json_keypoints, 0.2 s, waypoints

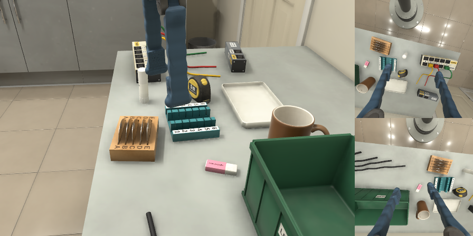R 537 -289 231, 6 4 -100, -2 100 4, 78. L 579 110 296, 0 0 -100, 18 98 0, 124. Camera 425 -655 412, 28 79 -54, 94 -33 1
{"right": {"points": [529.4, -294.2, 350.4, 538.2, -338.0, 228.6, 536.0, -239.9, 232.8]}, "left": {"points": [579.3, 109.6, 416.4, 592.0, 180.4, 296.4, 566.7, 38.7, 296.4]}}

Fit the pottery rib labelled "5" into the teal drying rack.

{"right": {"points": [519.3, -257.9, 329.5, 544.0, -284.5, 207.8, 524.4, -203.8, 214.6]}, "left": {"points": [579.3, 109.6, 416.4, 592.1, 180.5, 296.5, 566.8, 38.8, 296.4]}}
